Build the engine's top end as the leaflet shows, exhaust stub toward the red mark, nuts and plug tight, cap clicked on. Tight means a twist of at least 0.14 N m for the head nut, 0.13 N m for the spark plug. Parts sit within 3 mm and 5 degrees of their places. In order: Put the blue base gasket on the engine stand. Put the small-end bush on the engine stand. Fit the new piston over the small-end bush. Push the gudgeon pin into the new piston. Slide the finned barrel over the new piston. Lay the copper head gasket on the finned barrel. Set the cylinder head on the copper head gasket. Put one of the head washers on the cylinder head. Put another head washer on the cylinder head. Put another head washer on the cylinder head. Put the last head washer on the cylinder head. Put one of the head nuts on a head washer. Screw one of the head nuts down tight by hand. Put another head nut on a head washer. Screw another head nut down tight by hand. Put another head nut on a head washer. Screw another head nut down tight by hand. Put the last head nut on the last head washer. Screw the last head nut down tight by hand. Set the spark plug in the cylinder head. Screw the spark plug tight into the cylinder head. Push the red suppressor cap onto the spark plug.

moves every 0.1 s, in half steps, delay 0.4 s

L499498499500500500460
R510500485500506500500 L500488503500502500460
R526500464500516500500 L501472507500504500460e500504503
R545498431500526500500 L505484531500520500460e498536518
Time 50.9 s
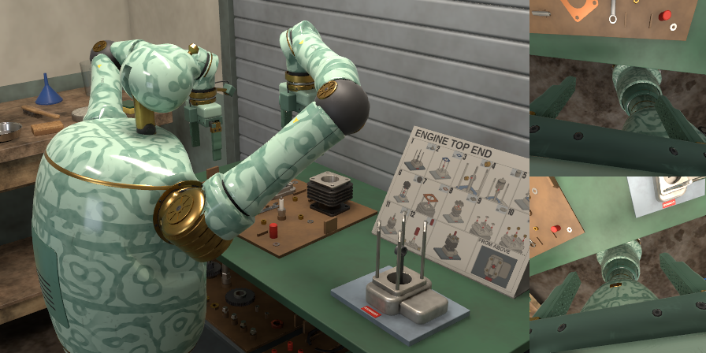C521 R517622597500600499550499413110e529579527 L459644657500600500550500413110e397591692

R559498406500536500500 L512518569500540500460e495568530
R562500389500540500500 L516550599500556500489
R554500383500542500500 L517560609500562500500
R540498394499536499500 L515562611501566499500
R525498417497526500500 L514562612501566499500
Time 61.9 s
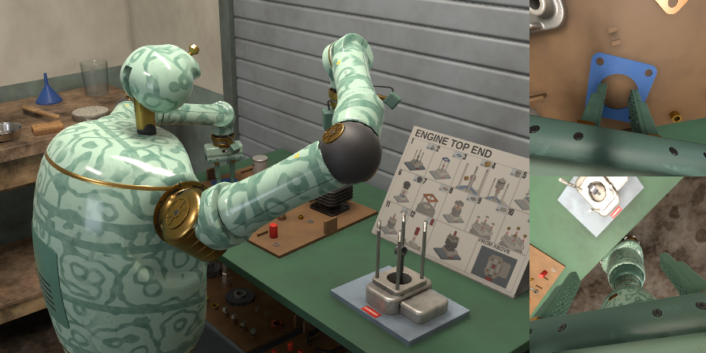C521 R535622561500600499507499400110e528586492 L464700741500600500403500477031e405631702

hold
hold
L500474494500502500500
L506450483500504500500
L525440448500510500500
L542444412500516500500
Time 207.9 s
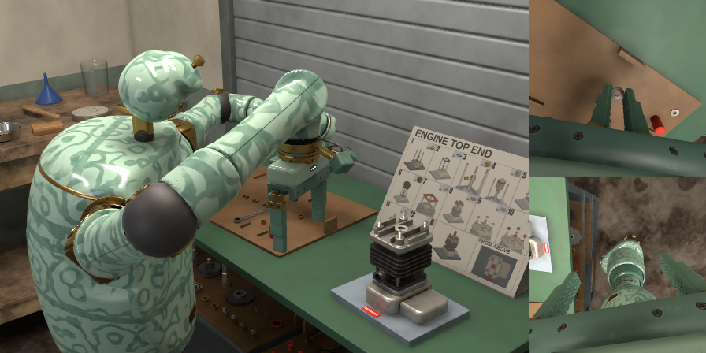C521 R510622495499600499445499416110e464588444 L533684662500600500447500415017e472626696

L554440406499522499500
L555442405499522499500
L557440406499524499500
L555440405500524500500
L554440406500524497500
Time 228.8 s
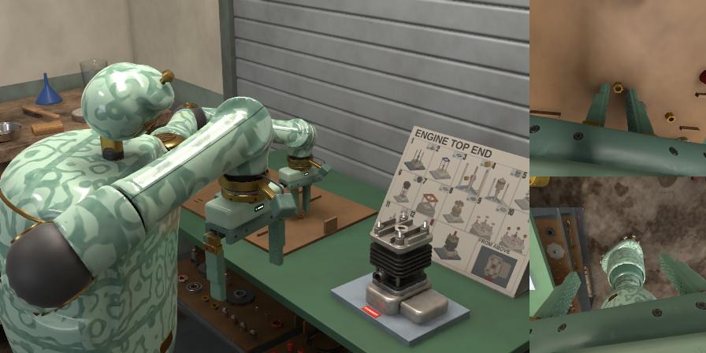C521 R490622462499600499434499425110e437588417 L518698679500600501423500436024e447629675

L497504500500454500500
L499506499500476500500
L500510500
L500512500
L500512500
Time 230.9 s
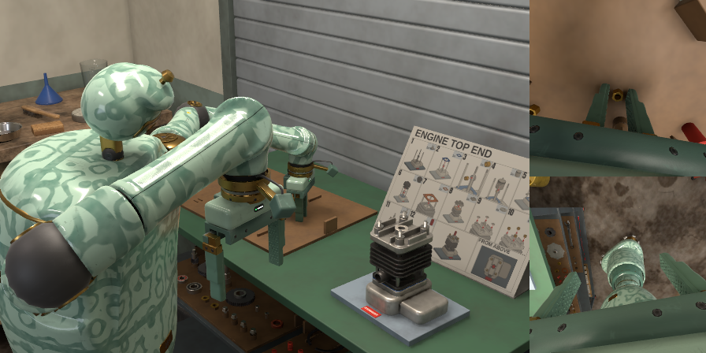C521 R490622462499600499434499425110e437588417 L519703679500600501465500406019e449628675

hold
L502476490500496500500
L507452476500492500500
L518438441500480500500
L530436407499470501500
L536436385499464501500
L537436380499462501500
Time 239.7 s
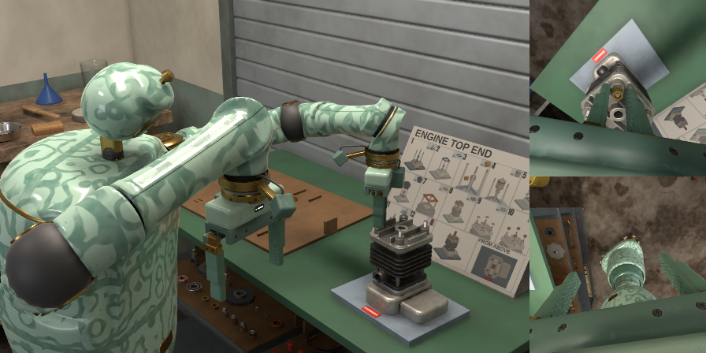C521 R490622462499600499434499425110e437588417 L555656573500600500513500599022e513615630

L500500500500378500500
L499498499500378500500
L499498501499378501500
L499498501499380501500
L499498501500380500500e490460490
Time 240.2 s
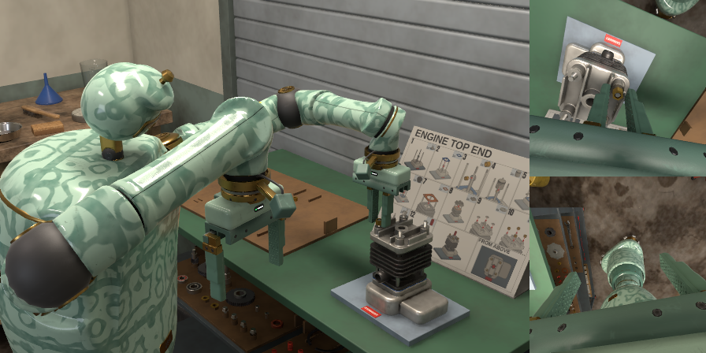C521 R490622462499600499434499425110e437588417 L555656573500600500418500557022e511607630

L500498500501380501500
L499498499500380500500
L499498501500378500500e494482494
L499498501500380500500e497492497
L499498501499378501500e499496499
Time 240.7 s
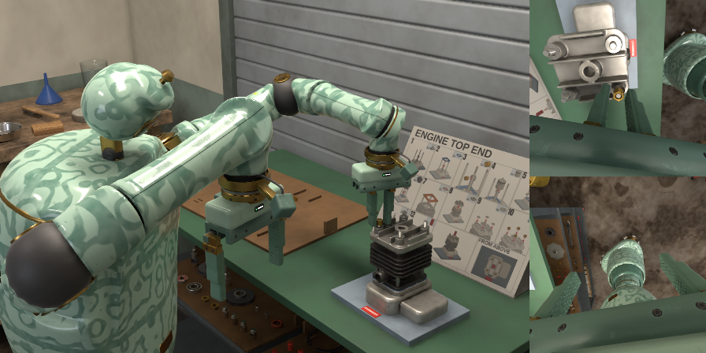C521 R490622462499600499434499425110e437588417 L555656573501600500412501453022e509598629

L499498501499378501500e497494500
L499498501500378500500e501500499
L499500499500378500500e501504501
L499500499500386500500
L500500500500428500500
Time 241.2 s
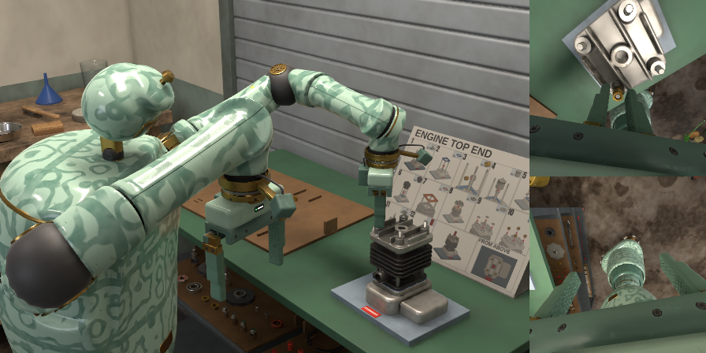C521 R490622462499600500434499425110e437588417 L555655573500600500501500400022e507594628

L499498501500472500500
hold
L499498501500500500500
hold
L499498499500508500478
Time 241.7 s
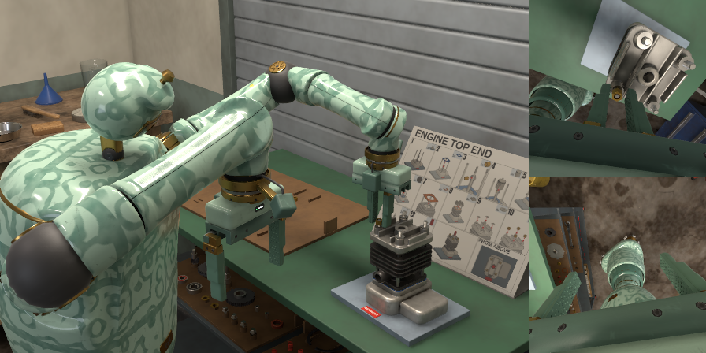C521 R490622462499600500434499425110e437588417 L555656573500600500577500436022e507593627

L499500499500548500500
L500500500500594500500
L500500500499616499500
L500500500499622499500
L500500500500622500500
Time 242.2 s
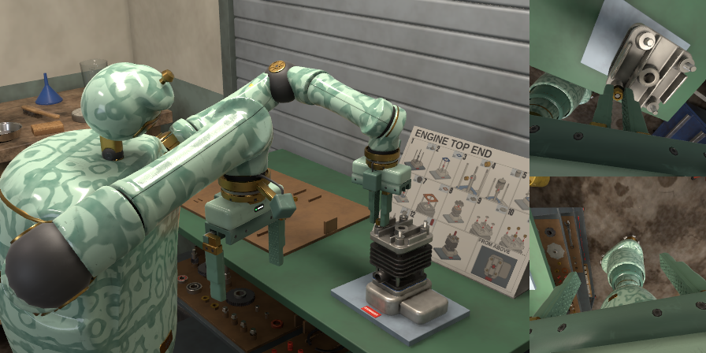C521 R490622462499600500434499425110e437588417 L555655573500600500568500427013e507594627

L500500500500622500500
L500500500499622499500
L500500500499622499500
L500500500500620500500
L500500500500620500500
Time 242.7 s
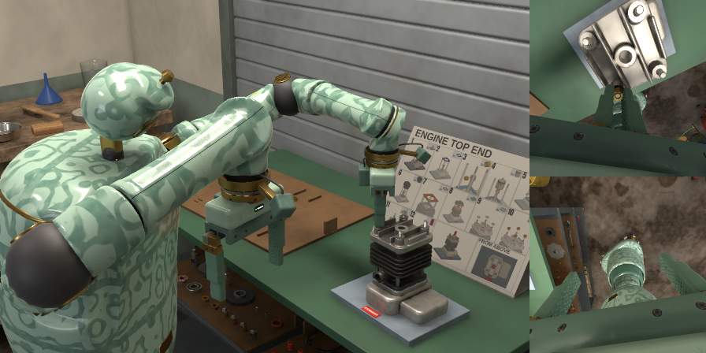C521 R490622462499600500434499425110e437588417 L555655573500600500458500409012e510603630

L500500500499622499500
L500500500499620499500
L500500500499622499500
L500500500499620499500
L500500500499622499500
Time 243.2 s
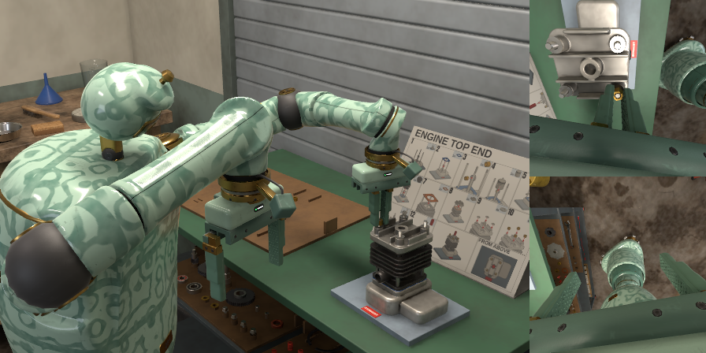C521 R490622462499600500434499425110e437588417 L555656573500600500401500484012e512611630

L500500500499620499500
L500500500499620499500
L500500500499622499500
L500500500499622499500e501524499
L500500500499620499500e500512500
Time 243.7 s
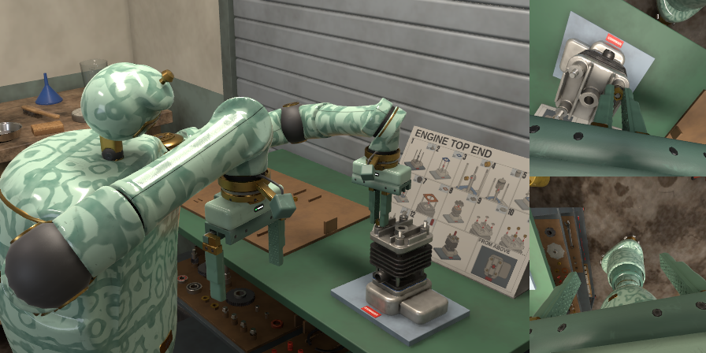C521 R490622462499600500434499425110e437588417 L555656573500600500441499580012e514619629

L500500500499622499500e500506500
L500500500499622499500e500504500
L500500500499622499500e499500504
L500500500499614499500e499496504
L500500500499574499500
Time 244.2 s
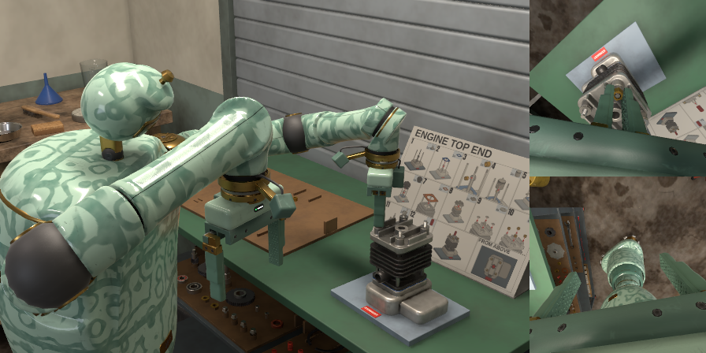C521 R490622462499600500434499425110e437588417 L555656573500600501544499590012e515624628

hold
hold
L500500500500500500500
hold
L500500500500492500510
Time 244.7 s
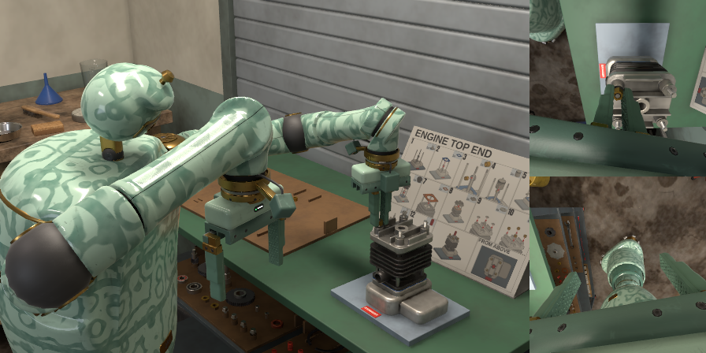C521 R490622462499600500434499425110e437588417 L555656573501600500594499535012e515624629

L500500500499452501500
L500500500499408501500
L499498501500384500500
L499498501500378500500
L499498501500378500500
L500498500500380500500
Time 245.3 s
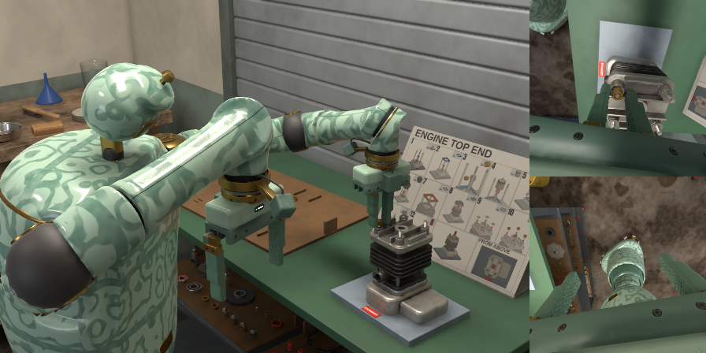C521 R490622462499600500434499425110e437588417 L555656573500600500577500563022e514621629

L500498500500378500500
L499498499500378500500
L497498500500378500500
L497498500500378503500
L499498501499380501500
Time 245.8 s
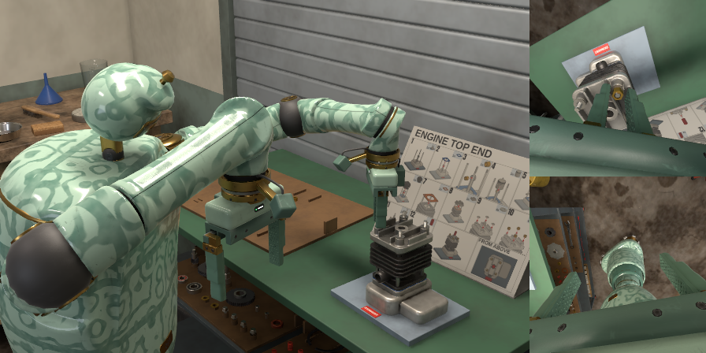C521 R490622462499600499434499425110e437588417 L555656573501600500480500598022e512613631

L500498500500380500500
L499498501500378500500e492464494
L499498501501378501500
L499498501499380501500
L500500500500380500500
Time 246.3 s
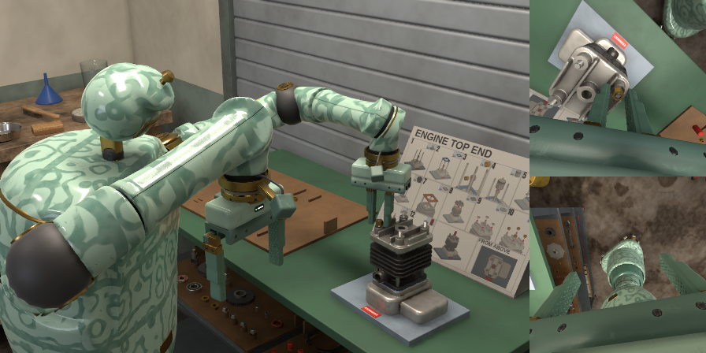C521 R490622462499600499434499425110e437588417 L555656573501600500404501527022e510605630

L500500500500378500500
L500498500500378500500
L497498500500378500500e497488494
L499498501499378501500e501504501
L499500501499380501500e501504501
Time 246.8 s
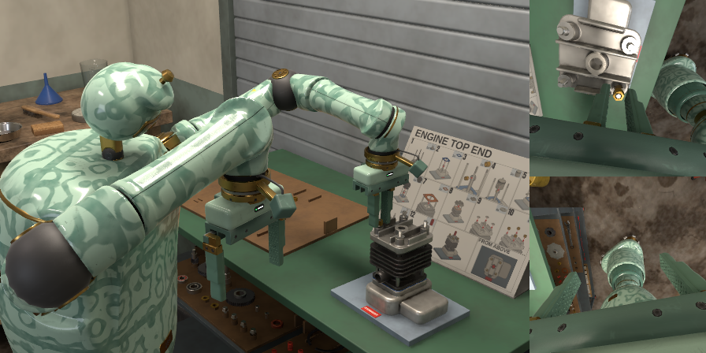C521 R490622462499600499434499425110e437588417 L555656573500600500431500427022e508597628

L500498500500380500500e499496499
L499498499500380500500e500500500
L497498500500388500500
L499500501500426500500
L500498500500470500500
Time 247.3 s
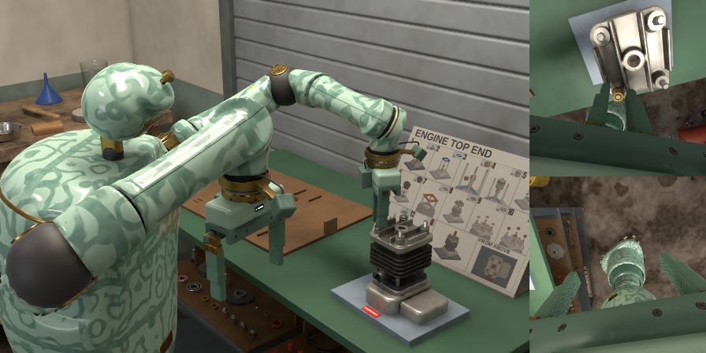C521 R490622462499600499434499425110e437588417 L555656573500600500543500409022e508595628

hold
hold
L499500501500550500478
L497500500500598500500
L500500500499620499500
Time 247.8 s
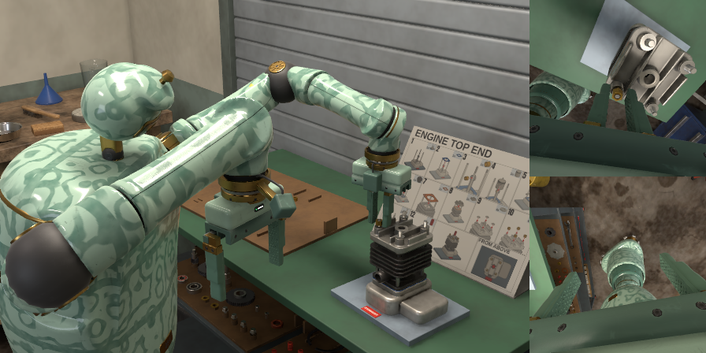C521 R490622462499600500434499425110e437588417 L555656573500600500577500437022e507593627

L500500500499622499500
L500500500500622500500
L499500501500622500500
L499500501500620500500
L499500501500622500500
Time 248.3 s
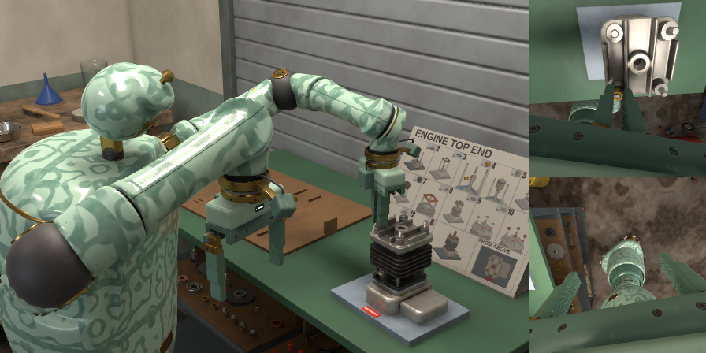C521 R490622462499600500434499425110e437588417 L555656573501600500511500401012e509600629

L499500501499620499500
L499500501499620499500
L499500501499620499500
L499500501500622500500
L499500501500622500500
